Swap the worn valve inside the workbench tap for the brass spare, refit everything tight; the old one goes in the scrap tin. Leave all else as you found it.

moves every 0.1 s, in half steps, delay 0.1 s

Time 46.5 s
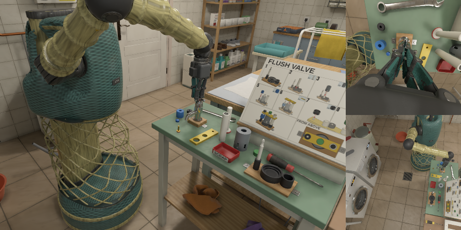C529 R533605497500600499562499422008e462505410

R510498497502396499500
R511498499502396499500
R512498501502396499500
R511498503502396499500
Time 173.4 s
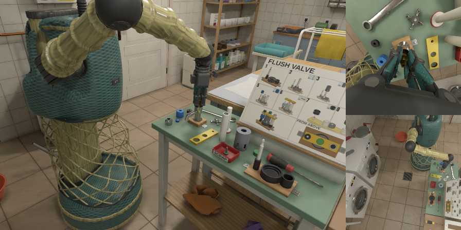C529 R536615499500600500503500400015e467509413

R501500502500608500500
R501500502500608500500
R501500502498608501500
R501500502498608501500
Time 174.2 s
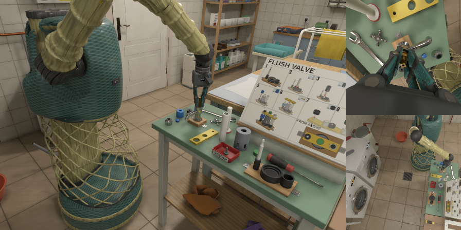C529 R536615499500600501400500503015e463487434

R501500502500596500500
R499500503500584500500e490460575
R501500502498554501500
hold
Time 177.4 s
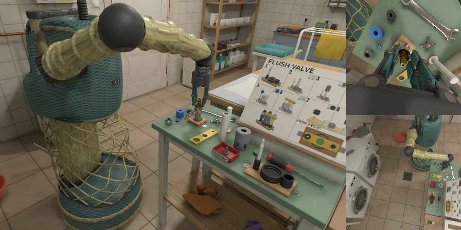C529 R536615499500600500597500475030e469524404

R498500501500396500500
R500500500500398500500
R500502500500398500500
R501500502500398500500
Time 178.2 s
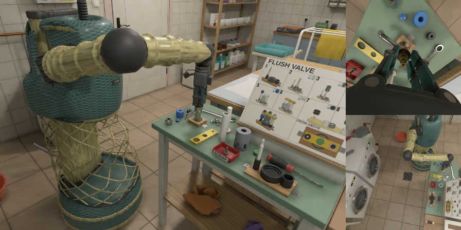C529 R536615499500600500527500596030e471536399

R500500500500396500500
R498500501500396500500
R500500500499410498500
R501500502500450500500
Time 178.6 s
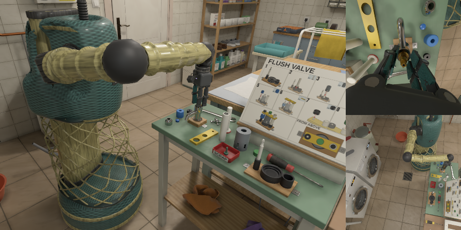C529 R536615498500600500452500588030e472542398

R501500502500484500500
hold
hold
R498500501500500500470
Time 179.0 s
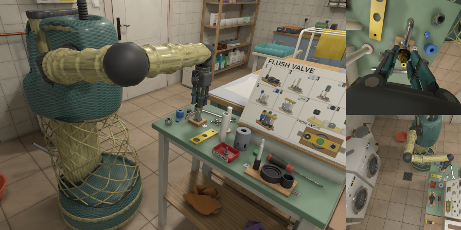C529 R536615499500600500433500574030e472543398

hold
R500500500
hold
hold
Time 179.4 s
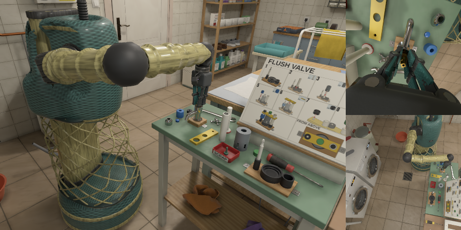C529 R536615499500600500433500574015e472543398

hold
R500498500500520500500
R500498500500544500500
R498498501500572500500e498492501
R498498501500592500500
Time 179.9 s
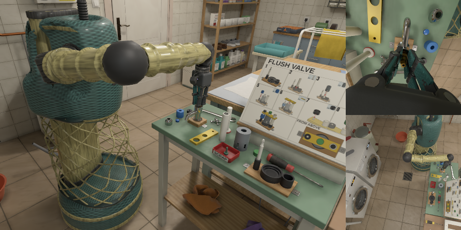C529 R536615499500600500441500581015e472542398

R500498500500602500500
R498498501500604500500
R498498501500606500500
R498498501500604500500
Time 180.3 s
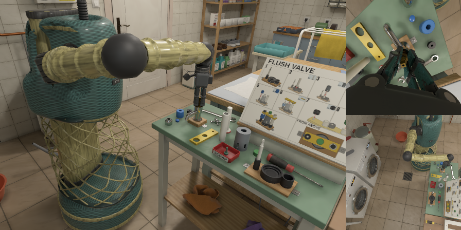C529 R536615499501600500516500599015e471538399

R498498501500604500500
R498498501500604500500
R498500501501604502500
R498500501501606502500e497474511
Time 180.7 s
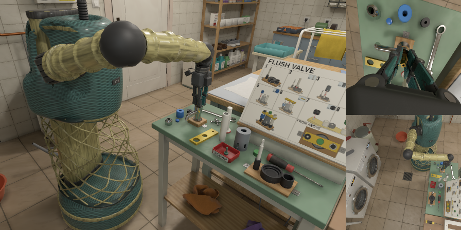C529 R536615499501600500581499559015e470531401

R498500501500606500500
R498500501500604500500
R498500501500604500500
R498500501500604500500
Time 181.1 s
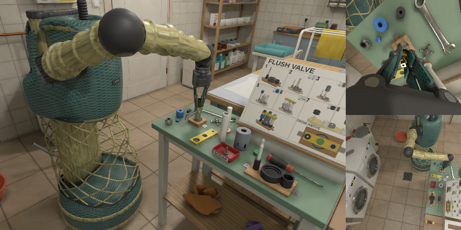C529 R536615499500600500600500493015e469524404

R498500501500604500500
R498500501500604500500
R498500501501606502500
R498500501501608502500
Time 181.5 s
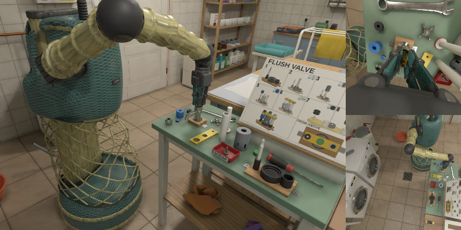C529 R536615499501600500558500419015e468516408

R498500501500610500500e494460528
R498500501498610501500
R498500501498610501500
R498500501500608500500
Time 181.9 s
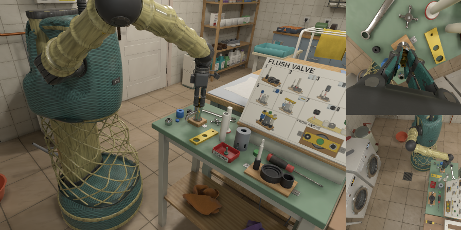C529 R536616499500600500480500402015e467507414

R498500501500610500500
R498500501498610501500
R498500501499610503500
R498500501501610502500
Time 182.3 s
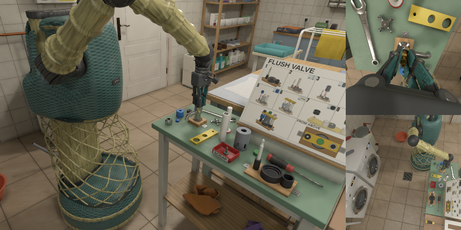C529 R536616499501600500415501448015e465496424

R498500501498610501500
R498500501498610501500
R498500501498604501500
R498500501498584501500
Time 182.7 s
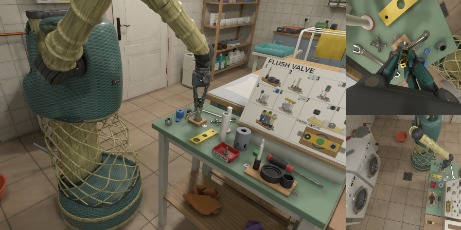C529 R536616499500600501404500528015e462485438

R498500501498568501500e492468563
R498500501499560503500e489456600
R498500501498544501500e489458605
R498498501498522501500
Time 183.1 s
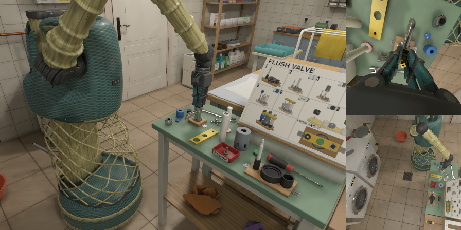C529 R536616499500600501433499575015e460476454

hold
hold
R498498501500500500521
hold
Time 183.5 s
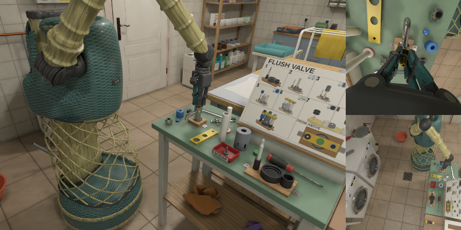C529 R536616499500600500441500581015e459474461

hold
R500500500
hold
hold
R500500500500500500497
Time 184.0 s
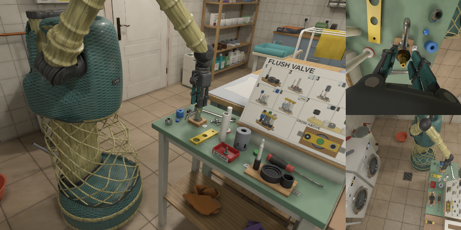C529 R536616499500600500441500581037e459474460

hold
hold
R501490502
R500474500
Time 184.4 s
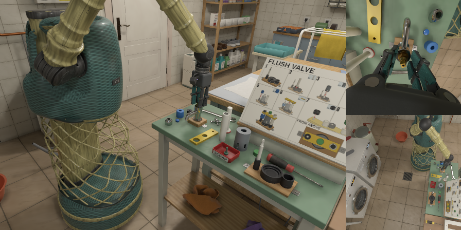C529 R536616499500600500441500581034e459474460

R500460500
R500452500500498500500
R512458510498486501500e487490498
R529468525500466500500e510508493
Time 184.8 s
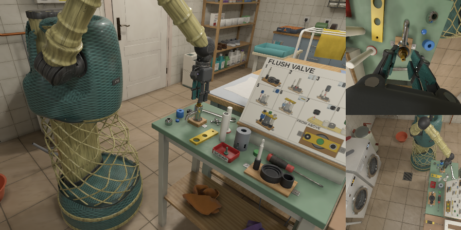C529 R536608499500600500440500580034e455471459

R549484542500440500500
R563498551500414500500
R569510554500398500500
R563522553500394500500
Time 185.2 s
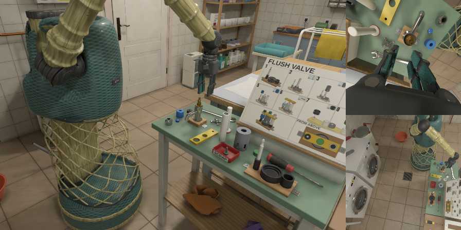C529 R543604505500600500417500556034e462477455

R554536547502392499500
R545550540502392499500
R536568531502396499500
R525582523502398499500
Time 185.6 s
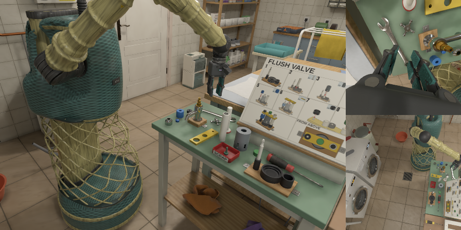C529 R557611517499600500405499470034e478495448

R515580515501414497500
R505566506501442497500
R499542503501468497500
R498518501500488500500
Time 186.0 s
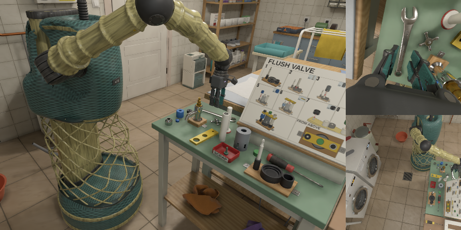C529 R561627520500600500440500420034e488512444

R500504500500498500500
hold
hold
R500512500
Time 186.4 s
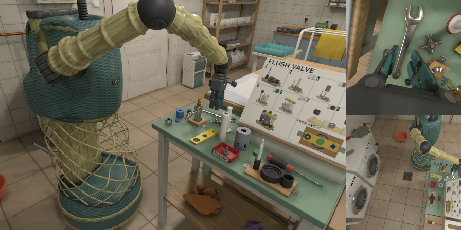C529 R561629520500600500445500417034e489514444

R500534500e509510509
R501546502500498500500
R501542502
R500532500
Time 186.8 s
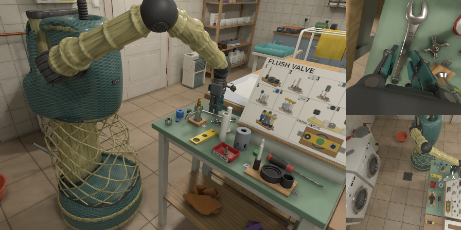C529 R562636520500600500445500416034e491516445

R499524498
R500514500
hold
hold
